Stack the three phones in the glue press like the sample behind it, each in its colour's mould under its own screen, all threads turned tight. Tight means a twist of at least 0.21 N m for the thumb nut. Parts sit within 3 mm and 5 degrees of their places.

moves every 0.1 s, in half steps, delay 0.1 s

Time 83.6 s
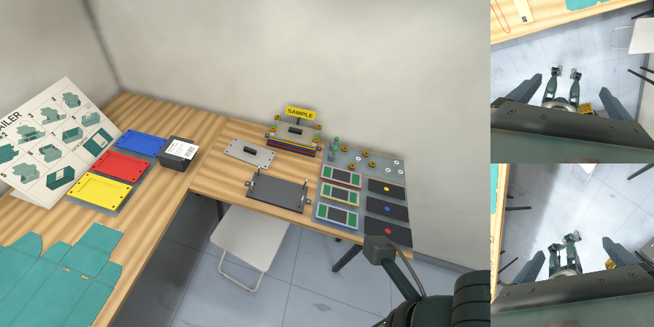C551 R538596252484599497593515534110e596572207 L434587202500600500571500570110e442557131

R549564544483552516500e539572516
R540576541479552514500e534580522
R526586541476550512500e524582528
R509592539473546509500e512582533
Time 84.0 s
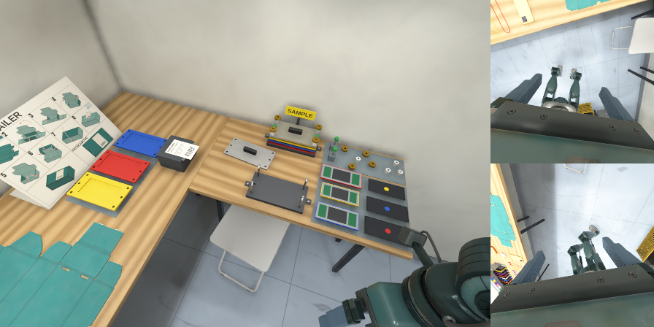C551 R548611261471595492596529495110e604588211 L434587202500600500571500570110e442557131

R491596534470544505500e500584538
R474598529470540502500e489580544
R455596526471536499500e478576547
R439588522474532493500e466566552
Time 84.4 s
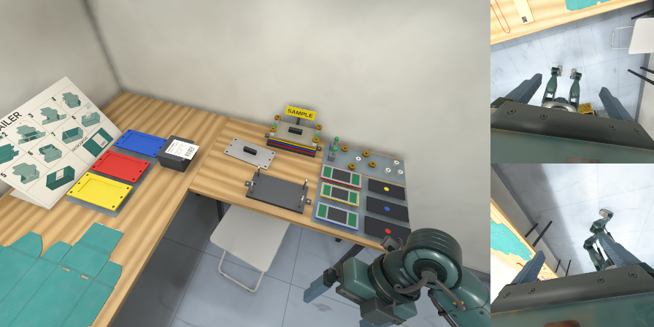C551 R545631268462591482587528459110e605605218 L434587202500600500571500570110e442557131

R424580517476528490500e454558553
R413570511481524485500e445548555
R409560507486520484500e437534551 Le500500500
R408544504492518480500e435518552
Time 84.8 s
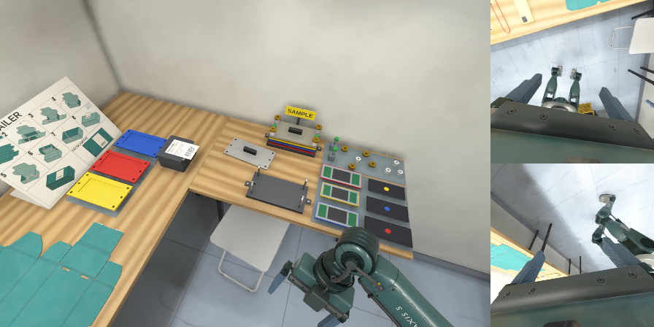C551 R529647271466590474579512440110e596618230 L434587202499600500571501570110e442556131

R403532504497520476500e426506552
R404522502501518476500e424494546
R420514501506516476500e432484535 Le498500499
R429506502512516477500e434476527
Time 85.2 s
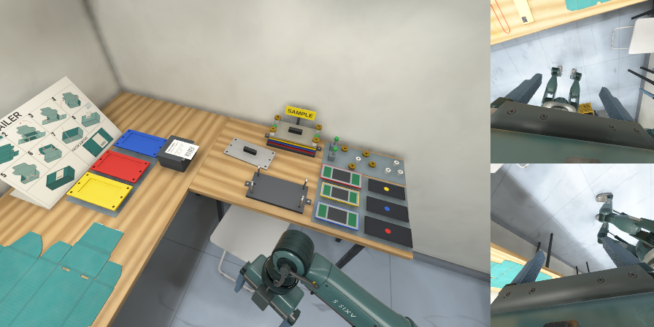C551 R512654272475593474572500431110e581620240 L434587202500600500571501570110e442557131

R437498504516516479500e439472522
R445494505516514481500e443468518
R455490508517514484500e453466512
R464486508516512486500e461464507
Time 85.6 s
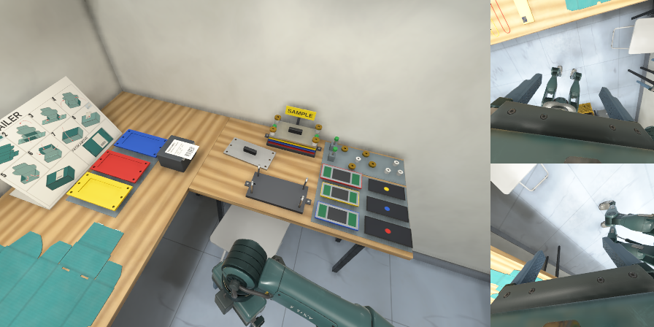C551 R498654273490599486562495422110e568614245 L434587202500600500571500570110e442557131

R471486508515512488500e466470505
R478486509514510489500e471476503
R483488507513508493500e479478501
R489492503509504496500
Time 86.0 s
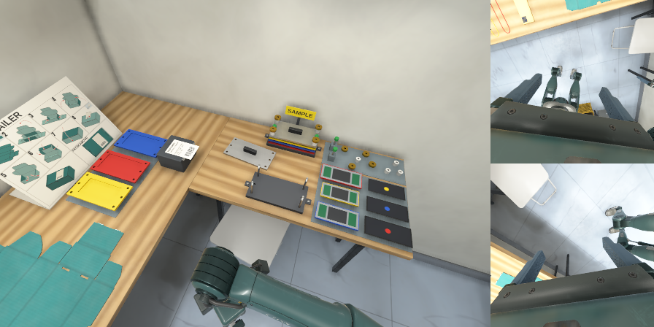C551 R492652275499600497556498417110e560608246 L434587202500600500571501570110e442557131

R495496502505502498500
hold
hold
hold
B502499498
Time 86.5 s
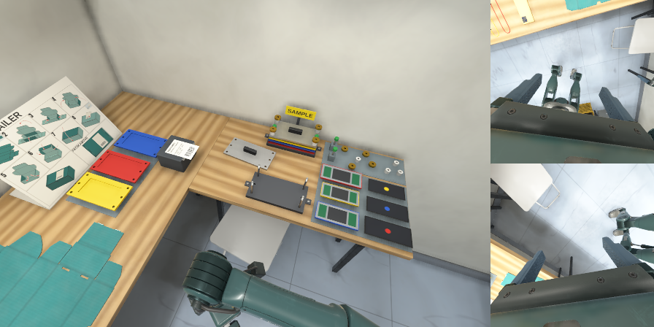C551 R491651275500600500554500416110e558606246 L434587202500600500571501570110e442557132

B507498493
B515496486
B523493478
B531490471
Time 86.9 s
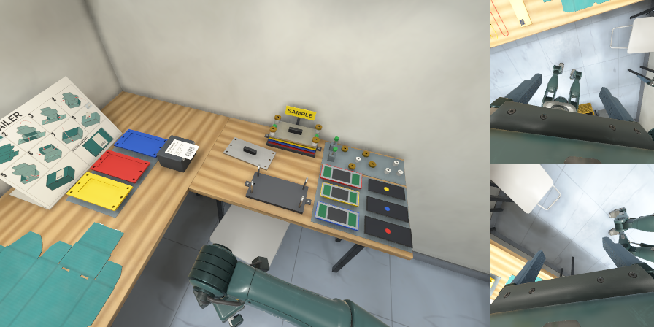C551 R493651278500600501553501415110e559606248 L435586206499600500573500569110e441557135

B538488465
B544486459
B549483453
B554481448
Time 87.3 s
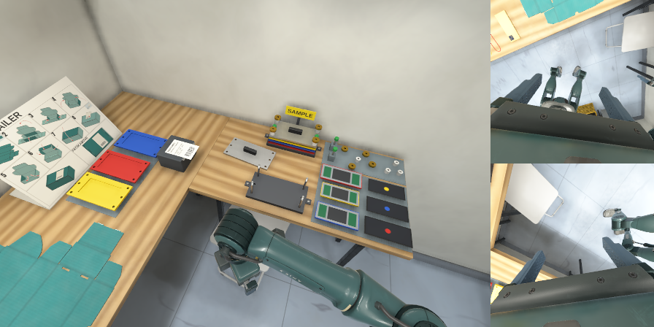C551 R501651293500600500544501410110e565606257 L436587227499600500579500561110e436557157

B558479444
B562478440
B565477437
B568476435
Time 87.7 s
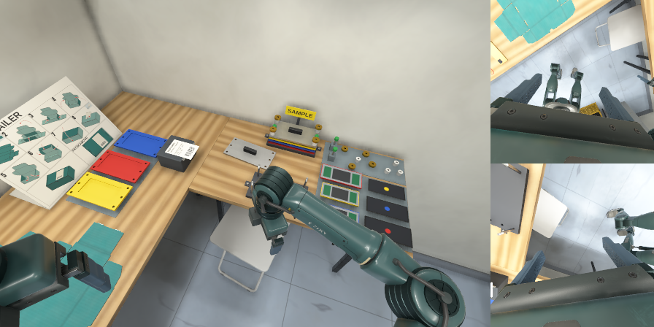C551 R522651320500600500527500404110e576606270 L446587267499600500589500546110e432557192

B569475433
B570475433
B569475433
B568476435
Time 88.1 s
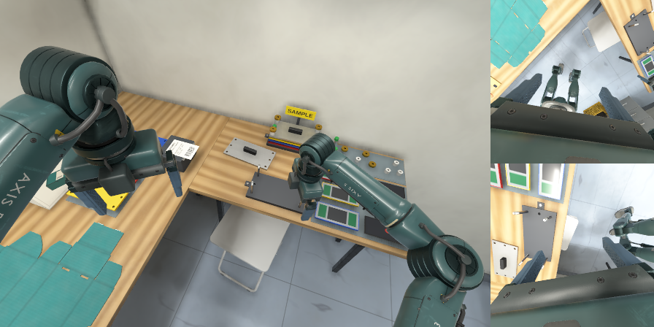C551 R544651340500600500510500400110e591606284 L461587301499600500596501530110e435557235

B566476436
B563478439
B559479443
B555481447
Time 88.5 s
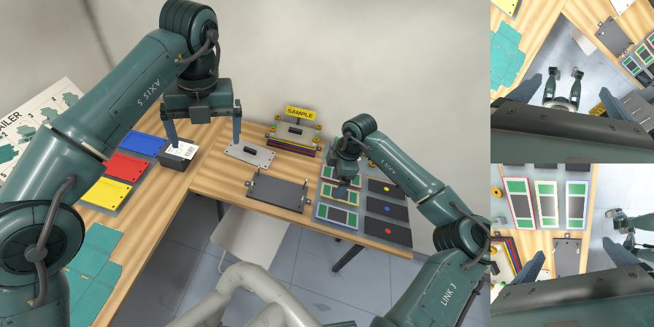C551 R577651360500600500489500401110e609606294 L487587339499600500600501509110e446557275

B551483452
B545485457
B538487463
B532489469
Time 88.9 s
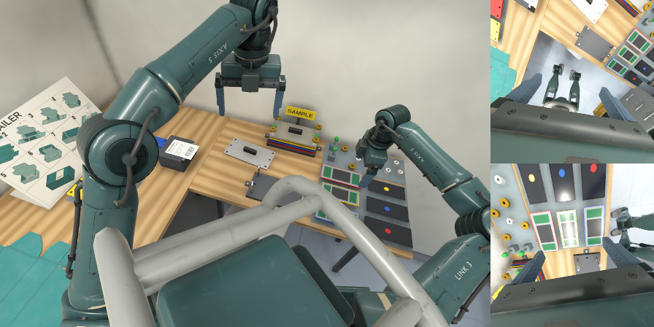C551 R600651369500600500475500403110e623606299 L508587361499600500600501495110e460557304

B525492477
B517495484
R498498499 B509498491
hold
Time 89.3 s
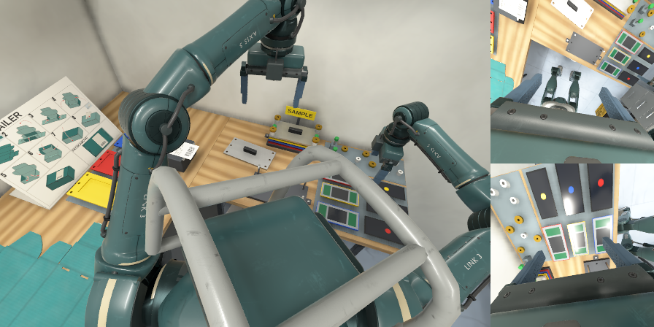C551 R610651372500600500470500405110e631606301 L518587369499600500599501489110e468557318

hold
hold
hold
hold
L479516505500494500500e469496507
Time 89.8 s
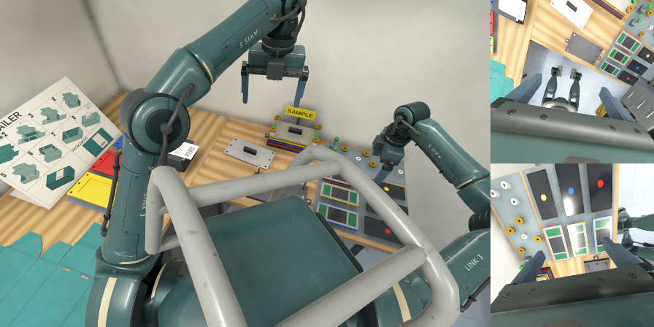C551 R611651372500600500469500405110e631606301 L519587369500600500599501489110e469557319

L457532509500488500500e436496514
L434548515500482500500e416496515
L423556518500478500500e411498510
L416562519500476500500e406506512
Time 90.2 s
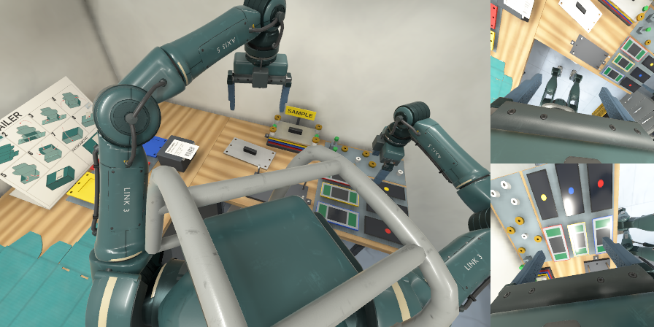C551 R611651372500600500469500405110e631606301 L511593371499600500600501496110e458557321

L413564520500476500500e409514511
L413564520500474500500e411524515
L413564520500474500500e417528513
L413564520500476500500e417534513
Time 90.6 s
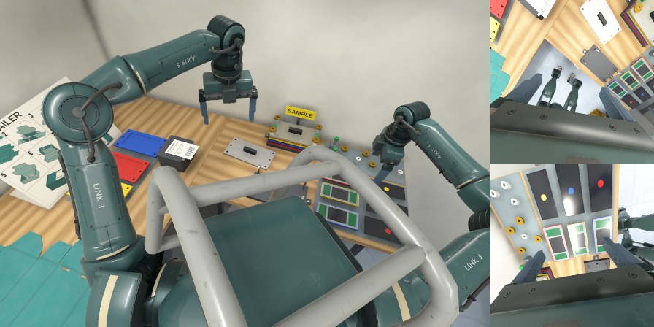C551 R611651372500600500469500405110e631606301 L491607376500600500599500517110e439559324

L413564520500476500500e423536510
L413566520500474500500e425544510
L414566518499474502500e426554509
L413564520500476500500e429556506
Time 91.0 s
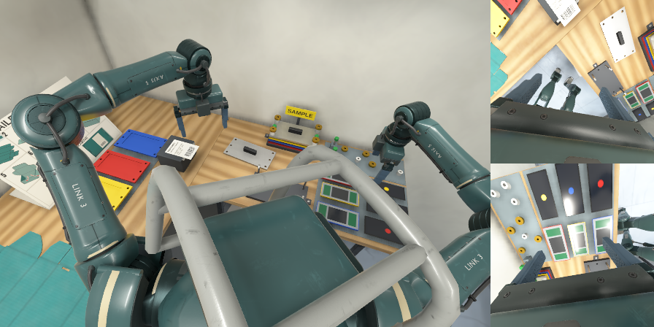C551 R611651372500600500469500405110e631606301 L472621380500600500594500535110e422567326

L413564520500476500500e434556502
L413564520500476500500e440554498
L414566518500474500500e446550495
L414564518499474502500e449556494
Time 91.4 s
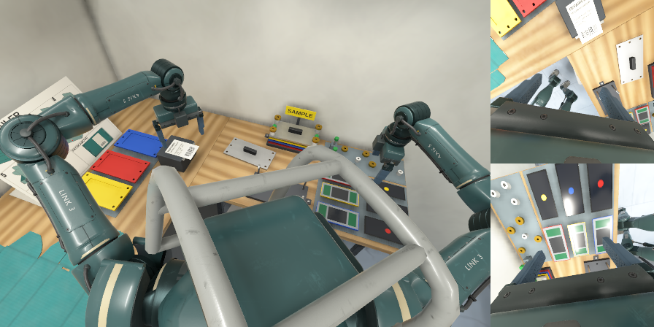C551 R611651372500600500469500405110e631606301 L456633384500600500587500549110e407579326

L413564520499476502500e456552493
L413564520500476500500e460552490
L413564520500476500500e462552487
L413564520500474500500
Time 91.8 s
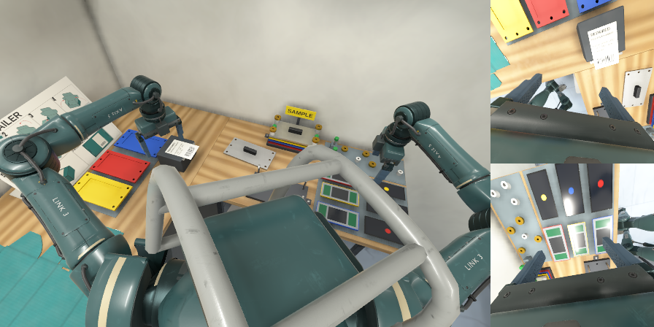C551 R611651372500600500469500405110e631606301 L438647388500600500577500564110e398590325

L413564520502474501500
L414566518502476501500
L414564518500476500500
L413564520499476502500e490538502
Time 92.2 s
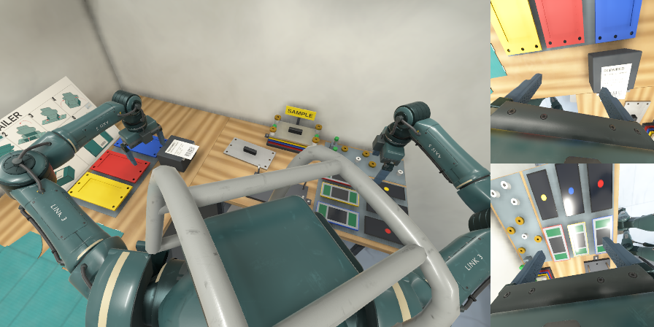C551 R611651372500600500469500405110e631606301 L417662393500600500562500578110e392599322

L413564520499476502500
L413564520502474501500
L414562518502474501500
L417562517502476501500
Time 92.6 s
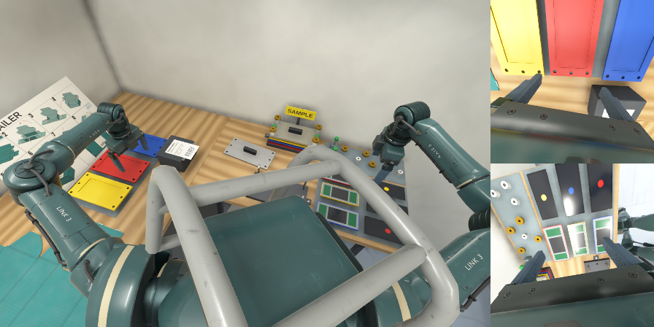C551 R611651372500600500469500405110e631606301 L401674397500600500549500587110e391607323

L421558518500478500500
L436546514500482500500
L455534513502488501500
L477516506502494501500
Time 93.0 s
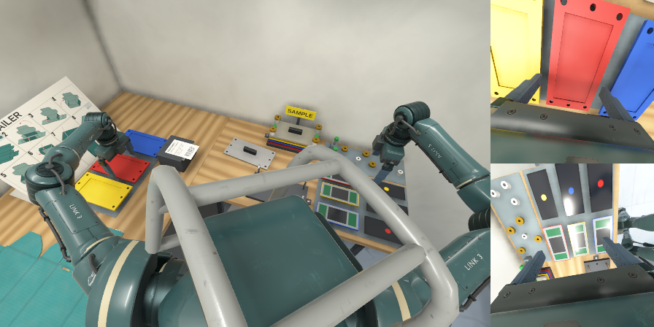C551 R611651372500600500469500405110e631606301 L384687401500600500533500594110e393614328

hold
L500500500
hold
hold
hold
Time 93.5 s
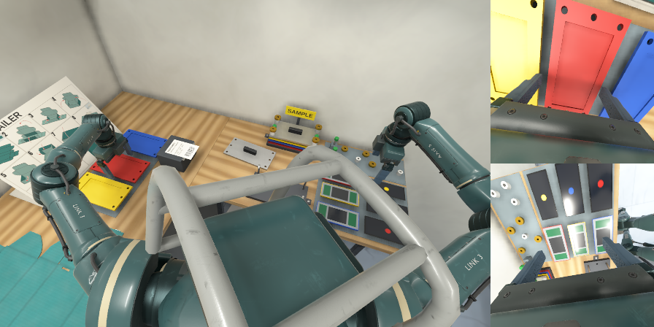C551 R611651372500600500469500405110e631606301 L382688401500600500532500595110e394616329

hold
L502500501
L504504502
L507508504
L507510504
L507508504
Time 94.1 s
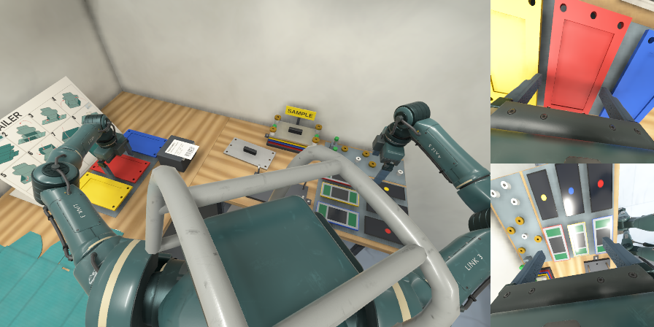C551 R611651372500600500469500405110e631606301 L383689401500600500532500595110e395616329

L505510503
L502510501
L500510500499502502500
L500510500
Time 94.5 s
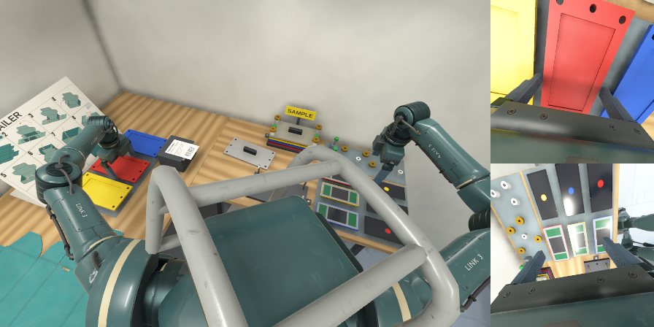C551 R611651372500600500469500405110e631606301 L384691402500600500532500595110e395617330

L500508500500500500500
hold
hold
hold
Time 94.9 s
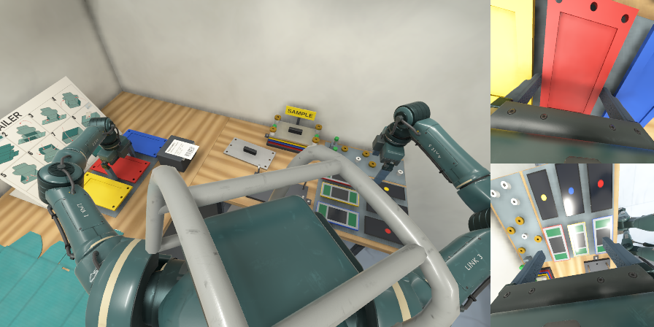C551 R611651372500600500469500405110e631606301 L384693402500600500532500595110e396618330

L500500500500500500489
hold
hold
hold
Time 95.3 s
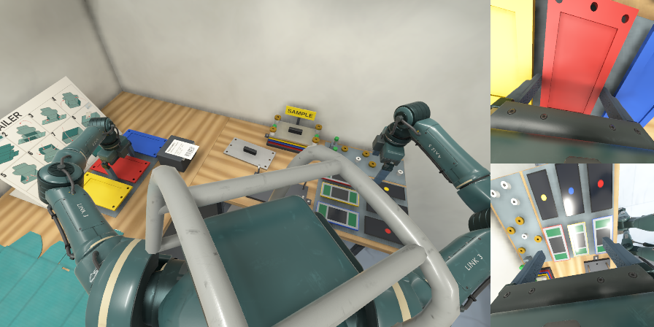C551 R611651372500600500469500405110e631606301 L384693402500600500532500595107e396618330

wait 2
L515478497
L533456492
L556434488
L575428482e484454478
L592436480e490458481
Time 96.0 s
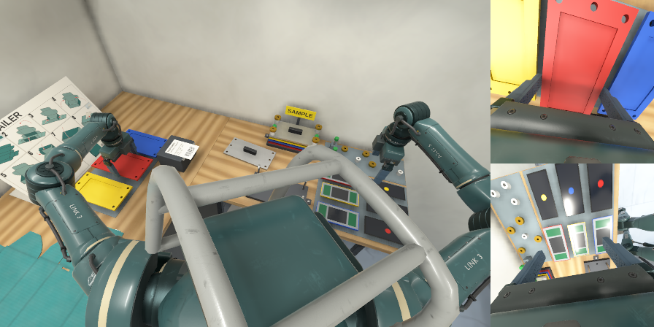C551 R611651372500600500469500405110e631606301 L388687401500600500532500595107e393613327

L601452478e496466487
L608474475
L610488474
L613498473
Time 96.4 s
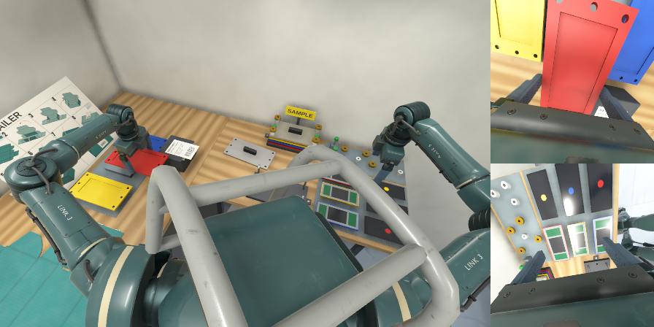C551 R611651372500600500469500405110e631606301 L411675396499600500532500595107e391605324

L614498476
L614498476e529482526
L612498475e534480529
L612498475e538482531
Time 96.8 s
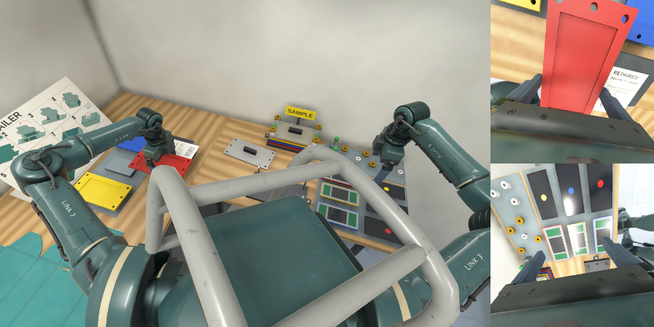C551 R611651372500600500469500405110e631606301 L434674390499600500532500595107e395603328

L613498473e543486534
L613498473e550486537
L612498475e557486538
L612496475e562484537
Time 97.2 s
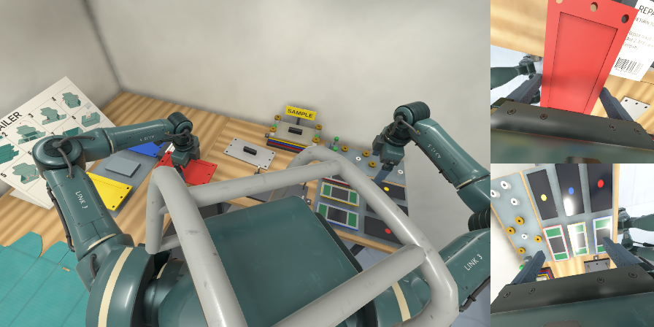C551 R611651372500600500469500405110e631606301 L458674384499600500532500595107e405599335

L613498473
L613498473
L612498475
L612498475
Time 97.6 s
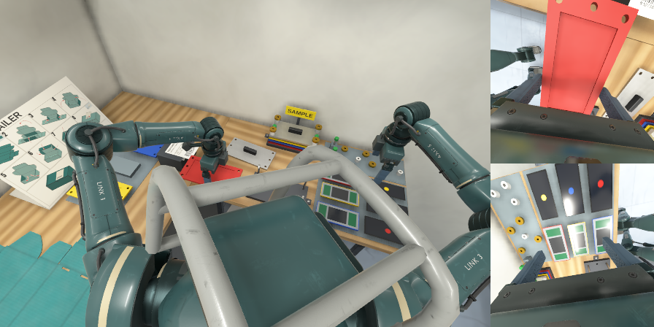C551 R611651372500600500469500405110e631606301 L479674379499600500532500595107e419597343

L612498475e589492524
L613498473
L612496475
L612498475
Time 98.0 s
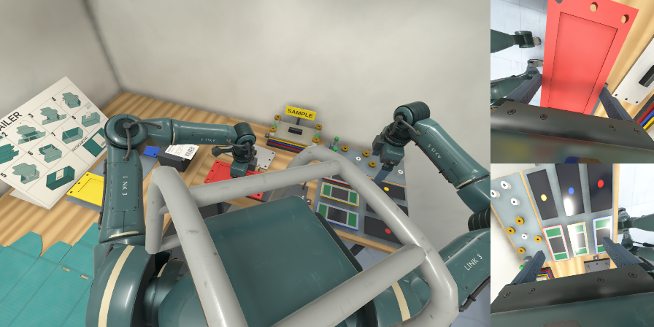C551 R611651372500600500469500405110e631606301 L506674373499600500532501595107e438596348

L612498475
L608498475
L602498477
L580500481
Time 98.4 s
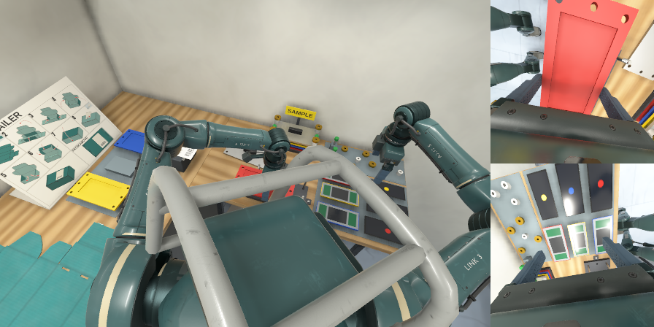C551 R611651372500600500469500405110e631606301 L529673367499600499532501595107e459598350

L557502487
L528500494
L510500498
hold
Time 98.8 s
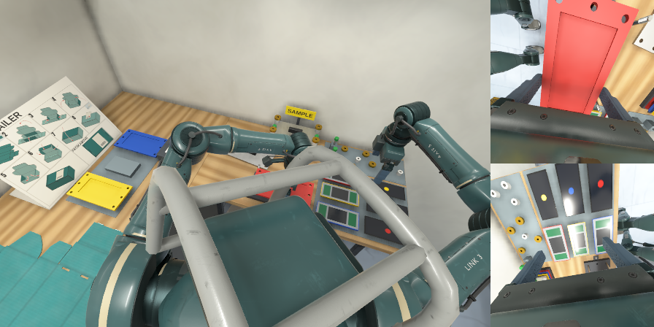C551 R611651372500600500469500405110e631606301 L542674364499600500532500595107e471600348

hold
hold
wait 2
L498490512
L498482526
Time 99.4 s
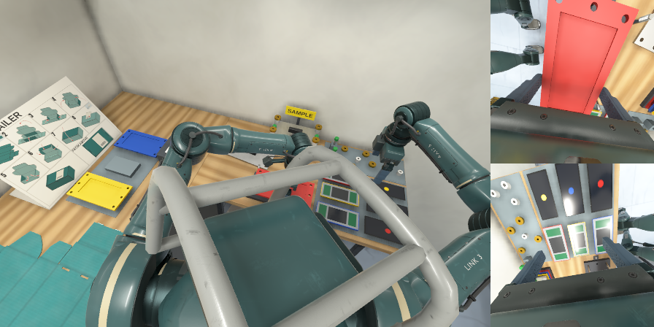C551 R611651372500600500469500405110e631606301 L542674364500600500532500595107e471600348

L497490541
L496504547
L498516539
L498518526
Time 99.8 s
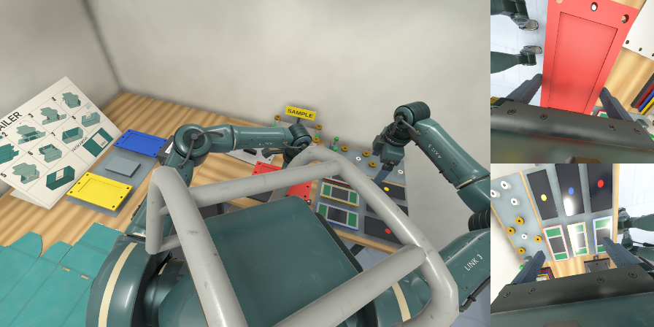C551 R611651372500600500469500405110e631606301 L541672372500600500532501595107e472602348

L499512511
L500504504
hold
hold
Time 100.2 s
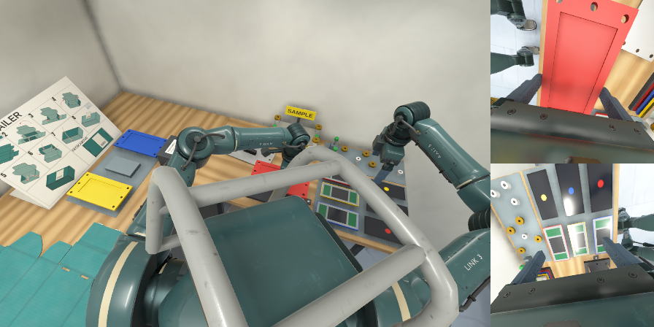C551 R611651372500600500469500405110e631606301 L541675375500600500532500595107e473605348

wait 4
L501500498502502501500
L503502499
L503506499
L500510500e503500499
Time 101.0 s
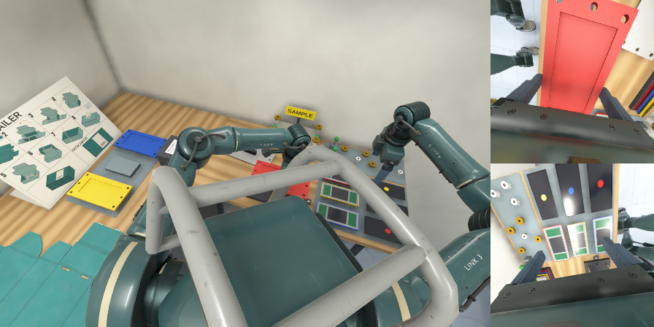C551 R611651372500600500469500405110e631606301 L542675375499600501533500594107e473605348

L500512500e503500499
L500510500e502504501
L500510500e500504500
L500510500
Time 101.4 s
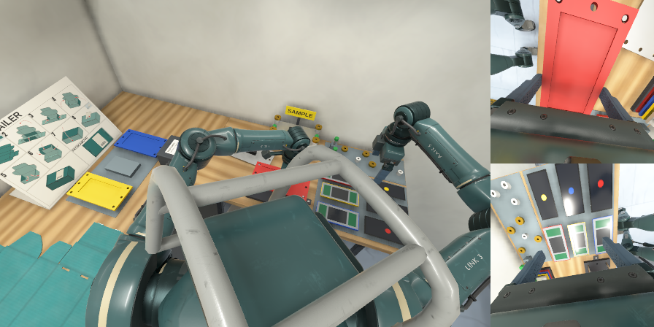C551 R611651372500600500469500405110e631606301 L542678375499600501533500594107e474605348

L500510500
L500508500
hold
hold
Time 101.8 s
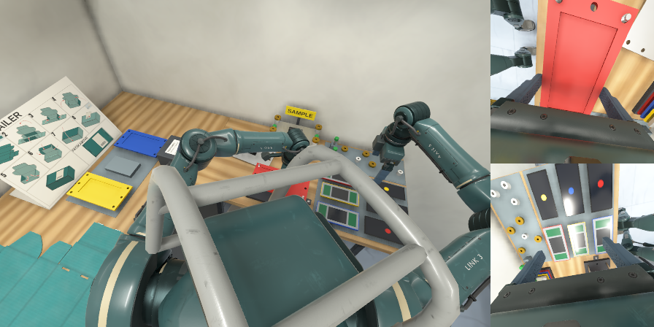C551 R611651372500600500469500405110e631606301 L542680375499600500533500594107e474606348

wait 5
L500500500
L498502499498500499500
L498504499
L500504500
L500506500
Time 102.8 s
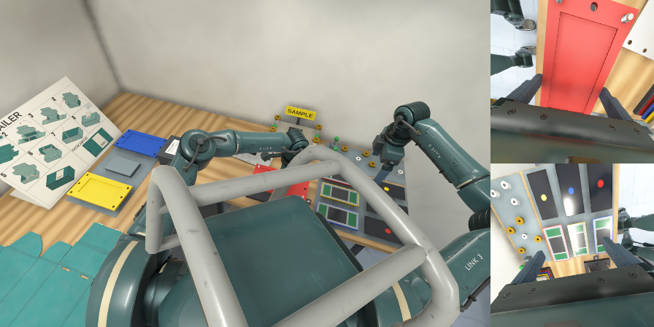C551 R611651372500600500469500405110e631606301 L541680375500600500533500594107e473607348

L500506500
L500504500
hold
L500500500
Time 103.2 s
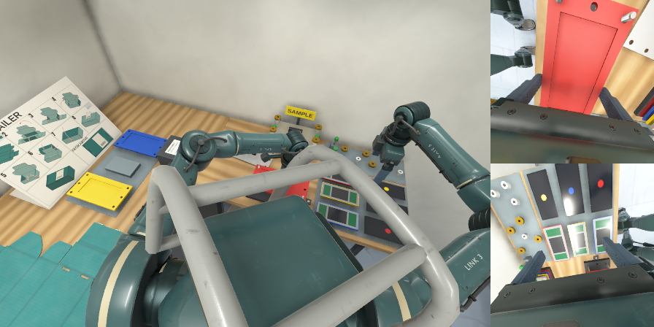C551 R611651372500600500469500405110e631606301 L542681375500600500533500594107e474607348

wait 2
L500512500500498500500
L500526500
L498536499
L498540499
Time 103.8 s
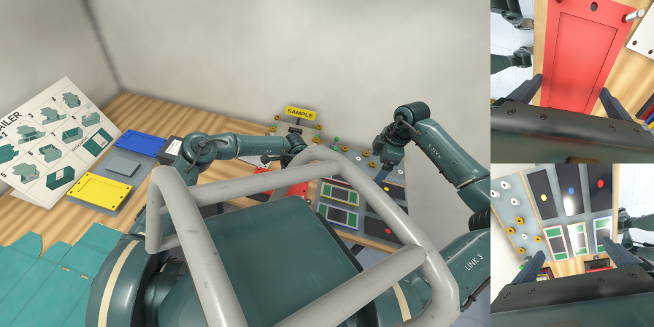C551 R611651372500600500469500405110e631606301 L542685375500600500532500595107e474609349

L500540500
L500536500
L500524500
L500514500
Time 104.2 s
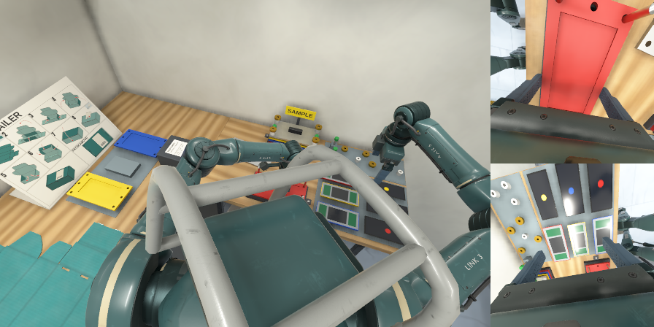C551 R611651372500600500469500405110e631606301 L542692375500600500532500595107e475614349

L500506500
hold
hold
L500502500500500500510
hold
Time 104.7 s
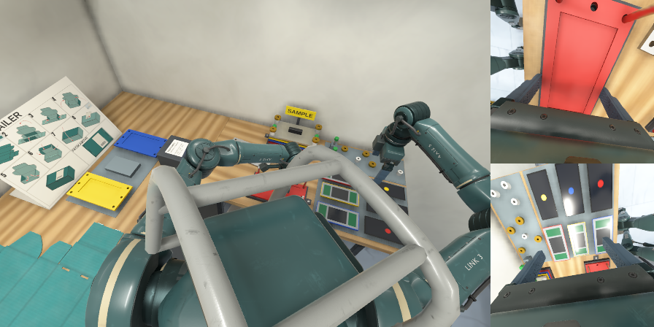C551 R611651372500600500469500405110e631606301 L542694375500600500532500595107e475615349

hold
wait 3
R493522514500500500474 L496478500
R483546529 L490454502
R472570544 L476438503500498500500
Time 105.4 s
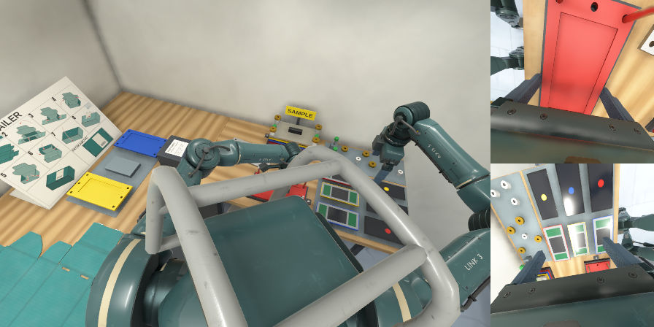C551 R611652373500600501469501405106e631606302 L541693375500600500532500595110e475614349

R468582553 L459436506500496500500
R465590558 L436434510499494502500
R464592560 L420436510499494502500
R465592558500502500500 L409442511500494500500e412450500
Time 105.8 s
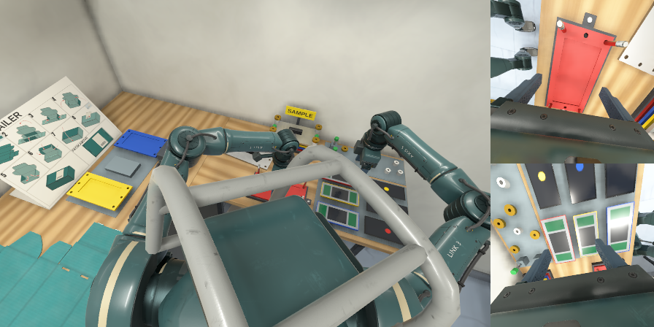C551 R605669383500600500469500405084e624612312 L533679376500600500530500595110e465604350

R465586554 L401452512498492499500e409454493
R472568544 L397468512498492499500e408470491
R481550533502500501500 L394482513499492502500
R491526518 L392490514499492502500
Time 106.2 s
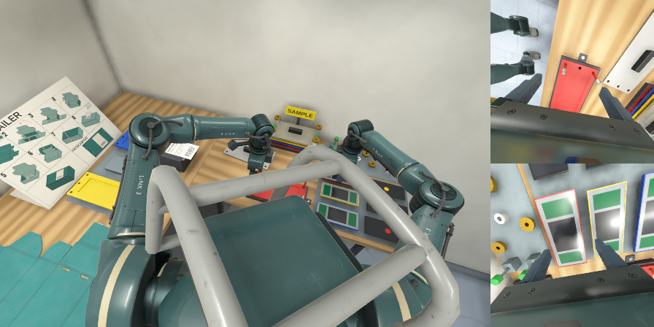C551 R598686394500600499468500405084e614620323 L513669379500600500525500597110e446596349

L391494515499492502500
R500500500 L389494514500492500500
L392494514500490500500
L392494514499490502500
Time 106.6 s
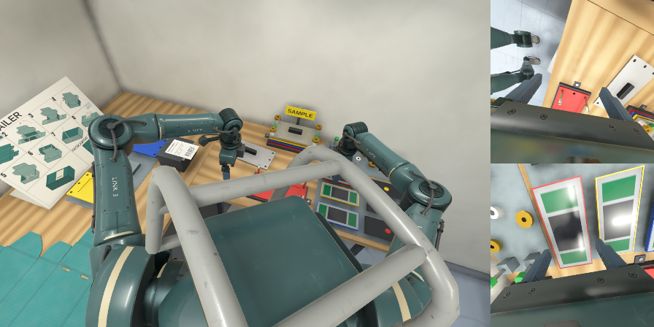C551 R597690397500600500468500405084e611622325 L493668382500600500520500598110e426595345

L392494514499492502500e430500466
L391494515500492500500e433498460
L391494515500492500500
L390496513499490502500
